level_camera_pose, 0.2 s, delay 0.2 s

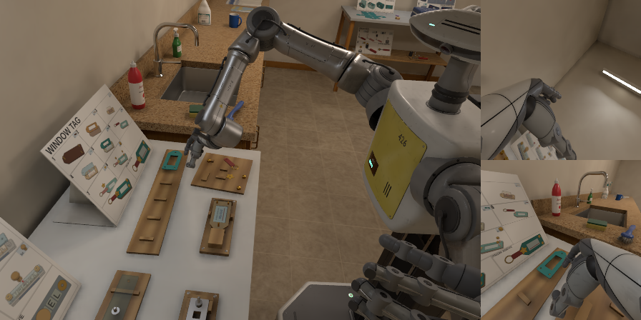R -145 686 915, -50 86 -12, -23 0 97, 33, tips 14 16 124, 16 84 126, 7 47 80, -11 43 71. L 169 274 213, -79 -4 61, 55 37 75, 104, tips 9 10 133, 25 -112 135, 7 -113 135, -11 -113 131. Base. Camera 765, 4 59 80, 100 -6 0
R464672479450586488477500597033t500500500i500500500m500500500r500500500 L542568303421496561555537575104t500500500i500500500m500500500r500500500 B500500500

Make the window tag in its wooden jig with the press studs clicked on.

R457672489469590470432501573033 L542568303420497561555537575104
